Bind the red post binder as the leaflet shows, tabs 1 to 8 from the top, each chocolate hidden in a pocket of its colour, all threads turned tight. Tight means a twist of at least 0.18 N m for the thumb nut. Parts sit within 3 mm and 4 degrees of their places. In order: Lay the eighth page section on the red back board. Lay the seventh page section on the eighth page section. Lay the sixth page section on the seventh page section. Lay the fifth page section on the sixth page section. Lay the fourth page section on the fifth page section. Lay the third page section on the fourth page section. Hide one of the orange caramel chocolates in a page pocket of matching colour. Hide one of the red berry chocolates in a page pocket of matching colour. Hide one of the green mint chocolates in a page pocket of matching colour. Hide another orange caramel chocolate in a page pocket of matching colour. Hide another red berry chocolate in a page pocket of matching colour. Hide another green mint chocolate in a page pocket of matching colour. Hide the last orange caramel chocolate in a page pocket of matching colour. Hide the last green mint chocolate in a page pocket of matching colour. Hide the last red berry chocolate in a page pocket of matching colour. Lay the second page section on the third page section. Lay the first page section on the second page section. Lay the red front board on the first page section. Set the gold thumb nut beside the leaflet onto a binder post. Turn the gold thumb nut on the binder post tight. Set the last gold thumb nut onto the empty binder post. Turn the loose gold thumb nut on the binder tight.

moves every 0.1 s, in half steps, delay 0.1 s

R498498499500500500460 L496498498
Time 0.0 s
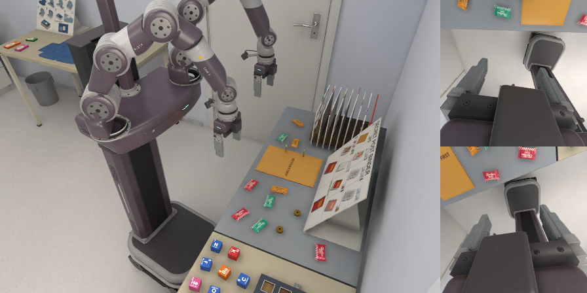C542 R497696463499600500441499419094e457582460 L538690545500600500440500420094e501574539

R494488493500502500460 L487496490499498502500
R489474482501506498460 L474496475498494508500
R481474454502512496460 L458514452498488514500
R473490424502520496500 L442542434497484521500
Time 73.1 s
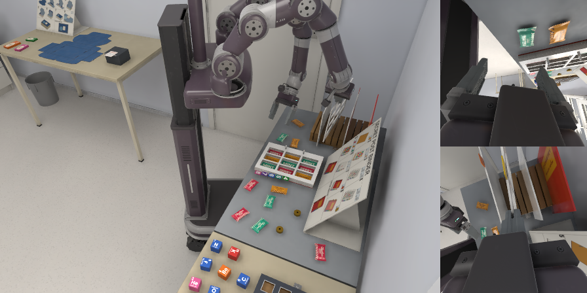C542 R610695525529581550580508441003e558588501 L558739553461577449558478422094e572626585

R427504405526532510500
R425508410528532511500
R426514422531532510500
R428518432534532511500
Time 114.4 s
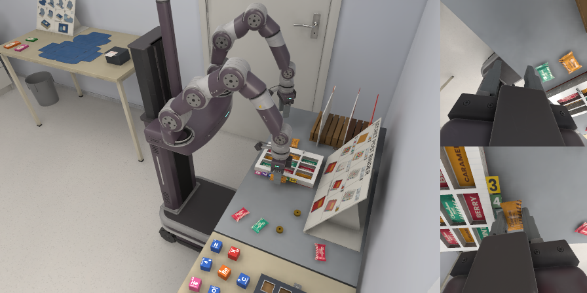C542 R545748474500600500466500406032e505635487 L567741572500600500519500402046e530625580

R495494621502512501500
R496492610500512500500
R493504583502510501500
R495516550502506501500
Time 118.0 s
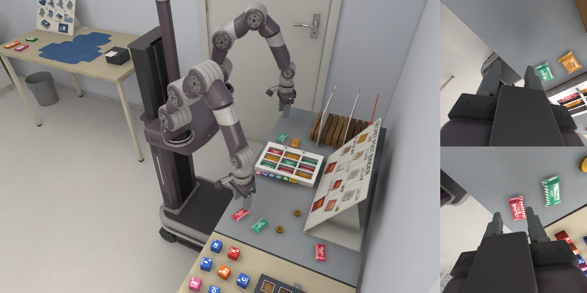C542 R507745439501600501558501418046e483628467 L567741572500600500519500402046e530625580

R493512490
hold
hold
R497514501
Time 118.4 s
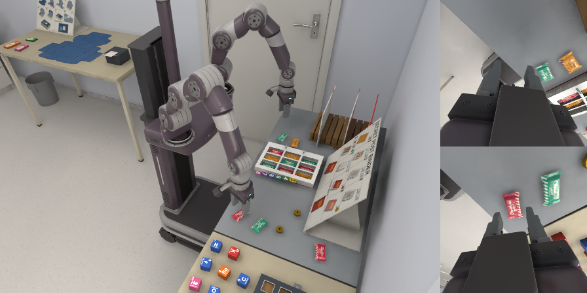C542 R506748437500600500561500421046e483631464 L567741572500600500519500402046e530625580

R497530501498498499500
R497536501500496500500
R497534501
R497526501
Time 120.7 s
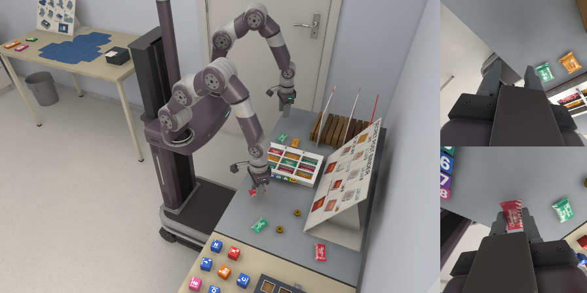C542 R523748454499600499528499404032e493631475 L567741572500600500519500402046e530625580

R587490593503558499500
R585492592502556496500
R584496589502556496500
R579498582503552499500
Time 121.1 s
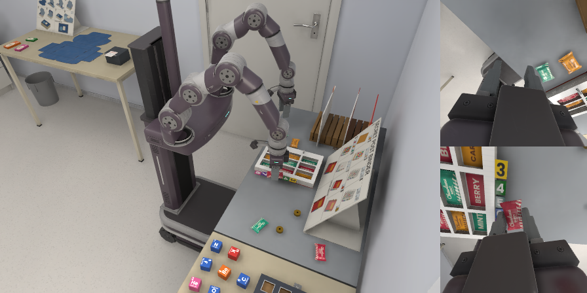C542 R544746476499600498479498402032e502633488 L567741572500600500519500402046e530625580

R559508562503540499500
R535516538502524496500
R516512518502512496500
hold
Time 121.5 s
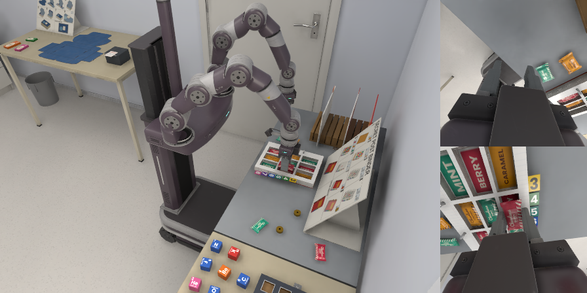C542 R556748488499600499455499411032e509639495 L567741572500600500519500402046e530625580

hold
hold
hold
R500508500
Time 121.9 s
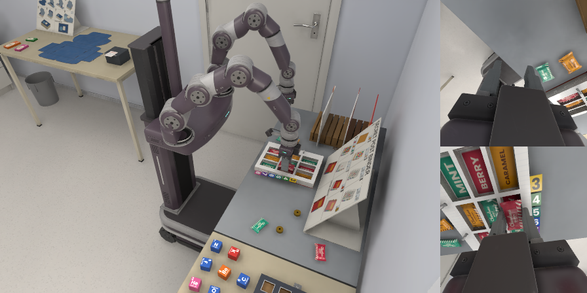C542 R556748488500600499455499411032e509639496 L567741572500600500519500402046e530625580

R499518502
R499516502
R498508499500500500500
hold
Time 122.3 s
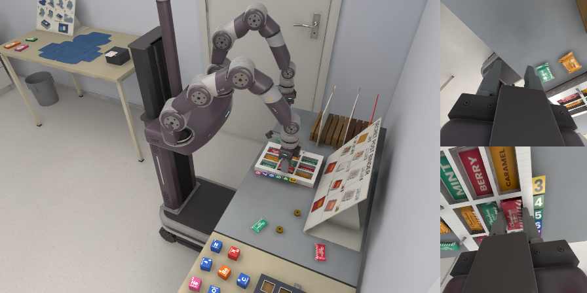C542 R556751488500600500455499411032e511641496 L567741572500600500519500402046e530625580

R498498499
hold
hold
R498498499500500500514
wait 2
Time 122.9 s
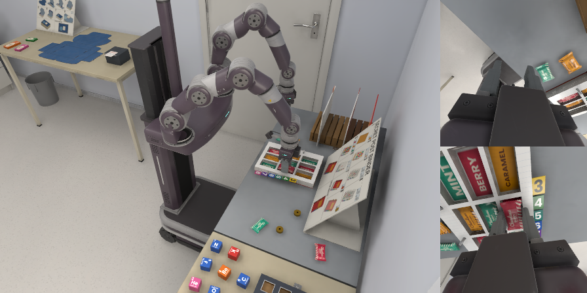C542 R556751488499600500455499411032e511641495 L567741572500600500519500402046e530625580

hold
R497496501
R497476501
R495456496500498500500
R482450467500484500500
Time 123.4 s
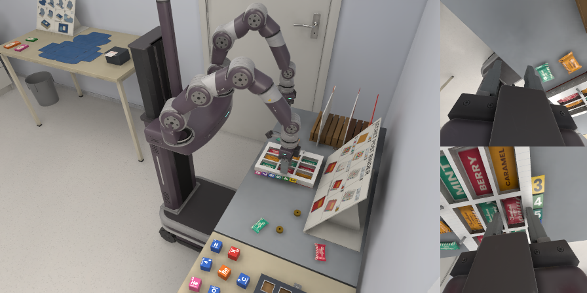C542 R556749488499600500455499411046e510640496 L567741572500600500519500402046e530625580

R467456438500468500500
R454476417500456500500
R449496404499448502500
R446502398499444502500
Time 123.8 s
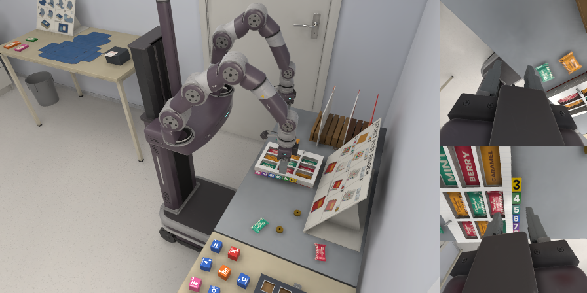C542 R550741476500600500475500403046e503634490 L567741572500600500519500402046e530625580

R444502397497444501500
R446504398498446499500
R446506398497446501500
R446506398497446501500
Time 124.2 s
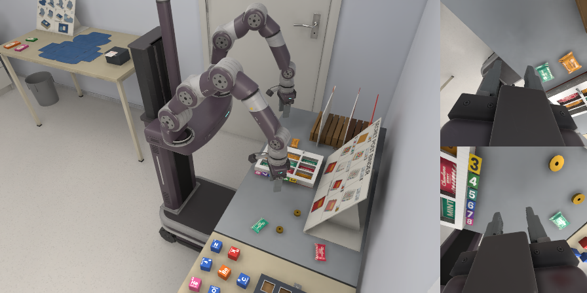C542 R538742454500600500517500401046e497633477 L567741572500600500519500402046e530625580

R445506400497446501500
R447508405497448501500
R454512413497454501500
R467522438497468501500
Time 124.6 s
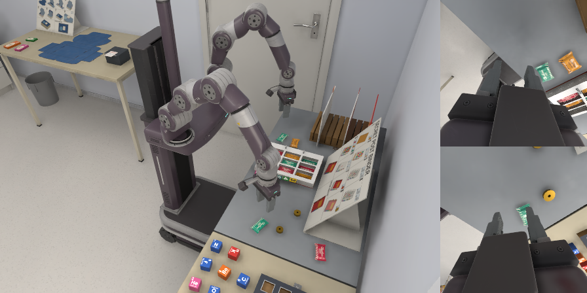C542 R527743433501600500554500416046e491635465 L567741572500600500519500402046e530625580

R482526467497482501500
R492518488
R497506497500498500500
hold
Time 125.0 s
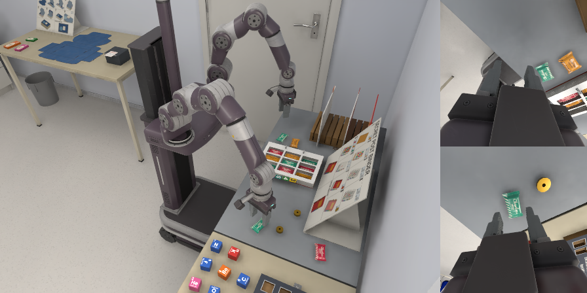C542 R522748424500600500567500426046e490640459 L567741572500600500519500402046e530625580

hold
R499514502
R498530504
R498536504
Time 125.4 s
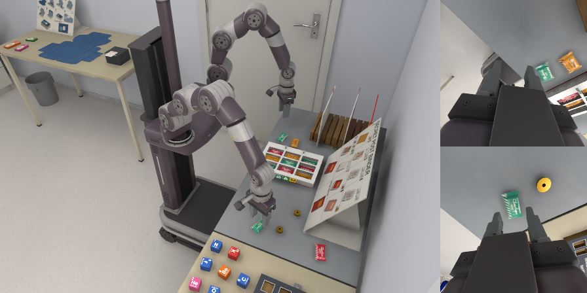C542 R522749424500600500567500426046e490641458 L567741572500600500519500402046e530625580

R498536504
R499528502
R499520502
R499508502
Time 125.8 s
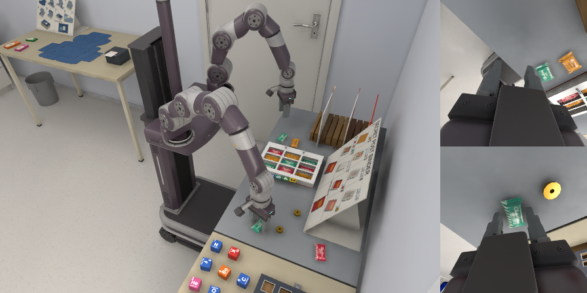C542 R522757424500600501567500426046e492646456 L567741572500600500519500402046e530625580

hold
hold
hold
R500498500500498500483
hold
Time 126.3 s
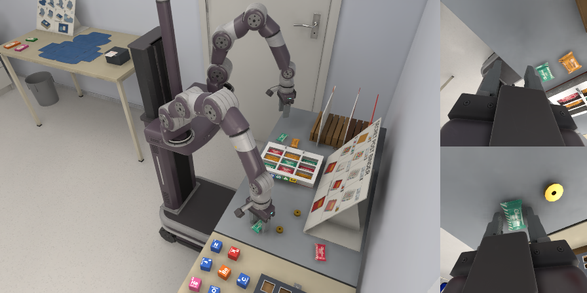C542 R522759424500600500567500426046e493647456 L567741572500600500519500402046e530625580

hold
hold
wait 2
R498472504
R500450513498492499500
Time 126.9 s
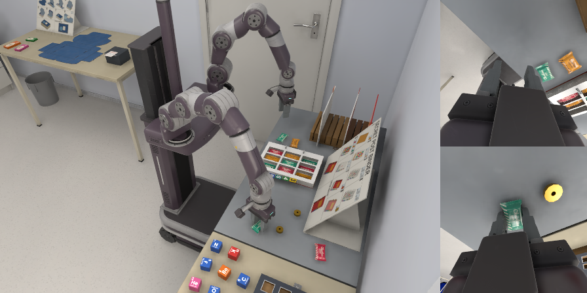C542 R522759424500600500568500427032e493647456 L567741572500600500519500402046e530625580

R509452548498466499500
R517466583500438500500
R522478600501424503500
R523486608501420503500
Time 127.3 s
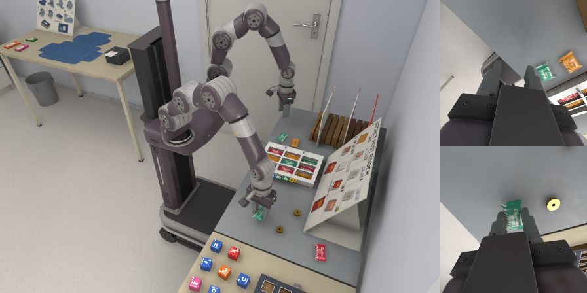C542 R524749434501600499584499446032e492638464 L567741572500600500519500402046e530625580

R524490606500420500500
R521490607502420501500
R521492609502420501500
R523494608502420501500
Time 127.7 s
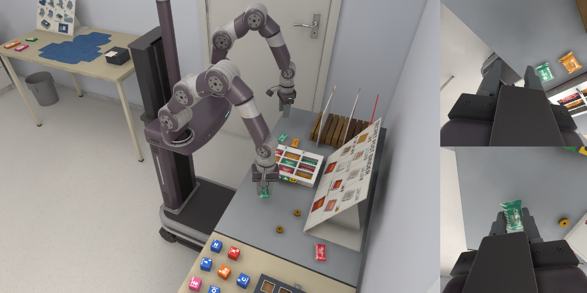C542 R530747457499600499600501504032e495633477 L567741572500600500519500402046e530625580

R523494608502418501500
R522494605502420501500
R522494605503422499500
R519498597503428499500
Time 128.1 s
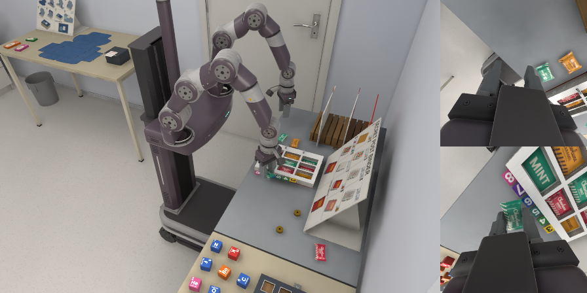C542 R535746480499600499579502561032e499630491 L567741572500600500519500402046e530625580

R515508573503446499500
R510516546502464501500
R505512522502482501500
R498504508
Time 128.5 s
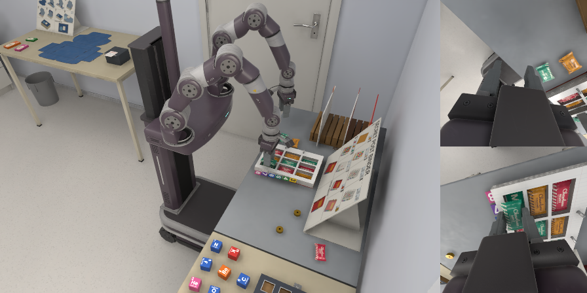C542 R539747496499600499548501588032e501632500 L567741572500600500519500402046e530625580

R497500501501500498500
hold
hold
R498508499
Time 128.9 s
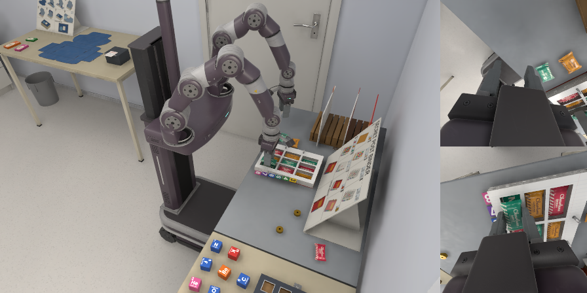C542 R539748497499600499545501589032e502632501 L567741572500600500519500402046e530625580

R497516497502500501500
R497514497
R498508499
hold
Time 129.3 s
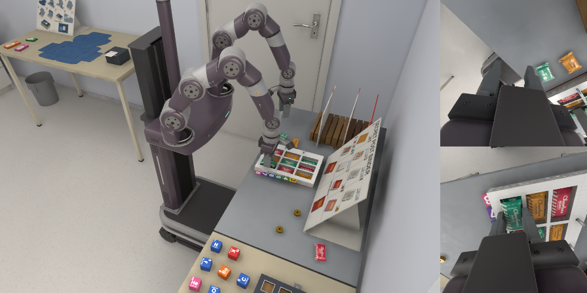C542 R539751496499600500545500589032e503634500 L567741572500600500519500402046e530625580

R497500501
hold
hold
R498498499500500500514 L495482491500512500500
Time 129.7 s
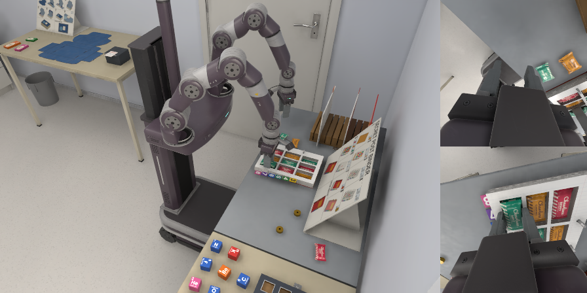C542 R539751496499600500545500589032e504634500 L567741572500600500519500402046e530625580

R498494499 L491468481500526500500
R498472499 L484470468500546500500
R492452494500506500500 L478482457500562500500
R465452466500530500500 L477492450500572500500
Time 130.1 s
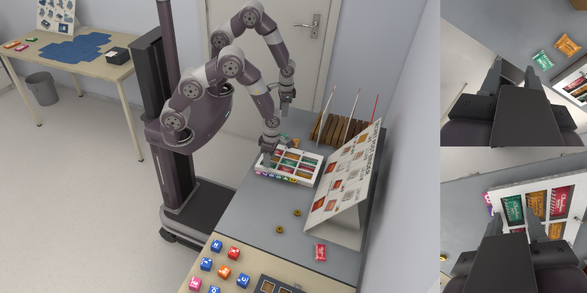C542 R539747496499600500546500589046e502633500 L565736567500600500492500400046e526623579

R436464438500556500500 L479496446498576499500
R420482421500572500500 L477498445498574499500
R413496416500578500500 L476498447500574500500
R411502415500580500500e463482450 L478496448500576500500e495504487
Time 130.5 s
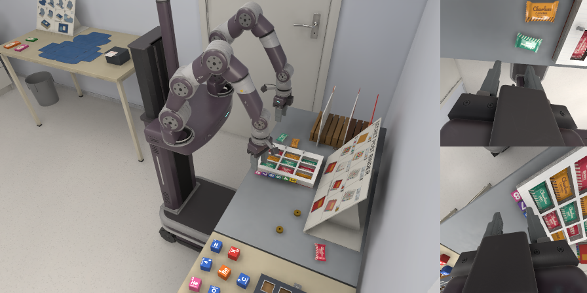C542 R525741482500600501579500561046e492625494 L560735555500600500439500420046e523622574

R410502417499580502500e482490472 L478494448497576501500e490500478
R411500420497578501500e459492455 L477494450497574501500
R412498418497578501500e451494458 L477494450498574499500
R410496417499580502500e451496458 L478494448498574499500
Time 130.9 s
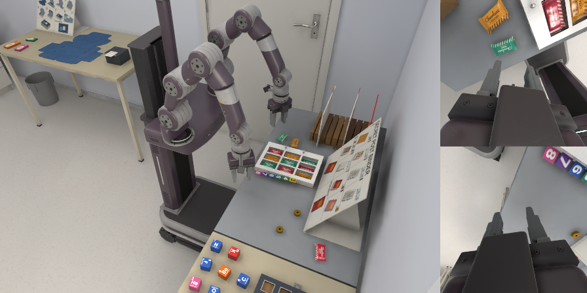C542 R509742467501600501599499513046e482621483 L556735545500600500408500460046e521623569

R410494419499582502500e452498456 L478494448500576500500
R411496420498580504500e454500457 L478496448500576500500
R411498420498580504500e454504457 L477496450497574501500
R413500421497578501500e453508459 L478496452497572501500
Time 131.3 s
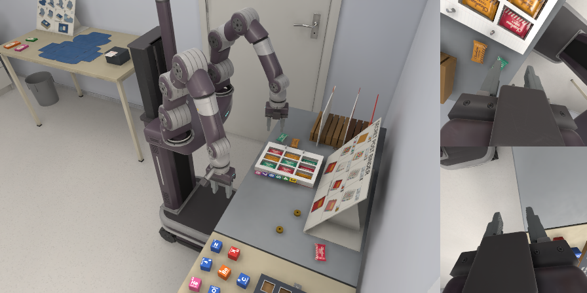C542 R487741447501600501585500447046e471621474 L550734532500600501403500525046e518623563

R421500428497570501500e458510463 L481496456498566499500
R436498444498556504500e468508470 L485498467500552500500
R456498462498538504500e481506480 L490498478500534500500
R477498478497522503500e490504489 L495498491497518501500
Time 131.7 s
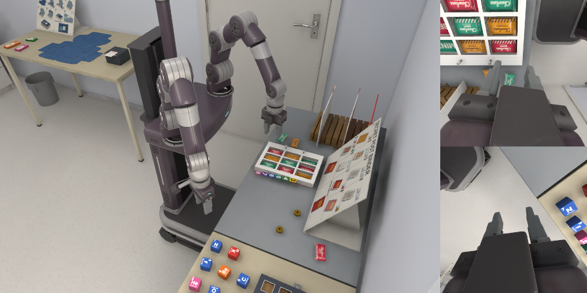C542 R472741433501600501551500414046e462622466 L547733523500600501423500564046e517625559

Re497502497
hold
R499498502500500500500
hold
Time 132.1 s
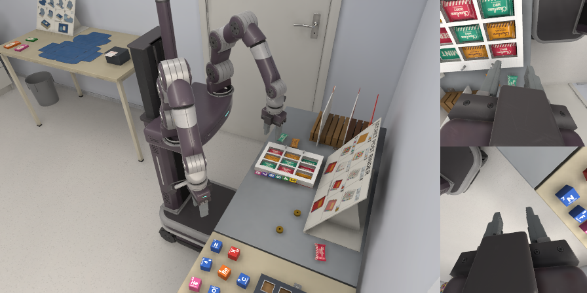C542 R470741432500600500545500411046e460623464 L546733522500600500427500568046e517625558

hold
hold
hold
R500498504
L500498504
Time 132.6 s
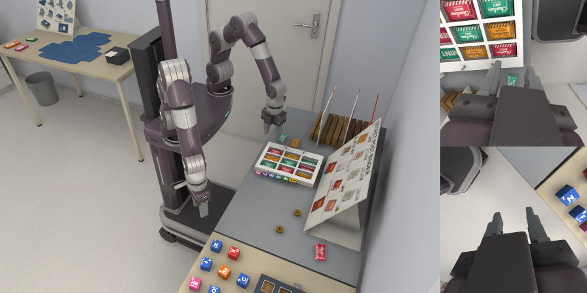C542 R470741432500600500545500411046e460623464 L546733522500600500426500568046e517625558

hold
R501496503
hold
hold
